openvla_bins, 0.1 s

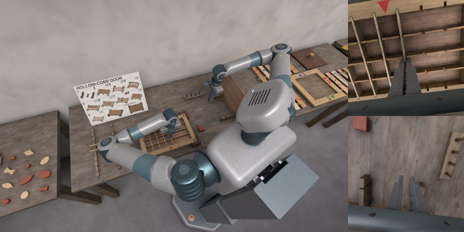R 263 -124 1209, -2 52 85, -33 -81 49, 14. L -26 136 1128, -1 52 85, 94 -28 19, 3. Base. Camera 1904, 2 -52 -85

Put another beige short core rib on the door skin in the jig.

128 128 128 128 128 128 28 128 128 128 128 129 128 28 128 128 128
